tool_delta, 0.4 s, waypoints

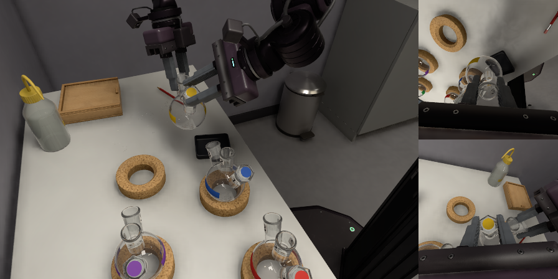R -30 320 452, -80 58 15, -17 -47 87, 29. L -62 366 549, 18 92 -34, 54 20 82, 29. Camera 542, 1 70 71, 100 -1 0

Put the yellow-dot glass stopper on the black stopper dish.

R524501478508500493471 L499499500500500500471
